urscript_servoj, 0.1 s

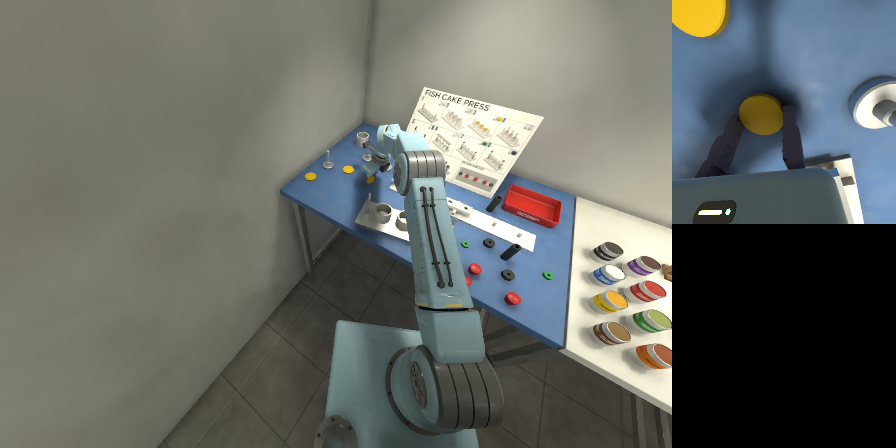R joints -9 65 -1 49 -7 67 113, 774 136 15, 13 17 -98, 78 -62 0, 47. Torso joints 507. Camera 14 194 638, 61 8 -79, 13 -99 0
servoj([-0.1581, 1.1431, -0.0227, 0.8539, -0.1233, 1.1701, 1.9780])
rq_move(89)
set_torso([0.507])

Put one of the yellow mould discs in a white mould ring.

servoj([-0.1562, 1.1258, -0.0213, 0.8746, -0.1225, 1.1666, 1.9725])
rq_move(124)
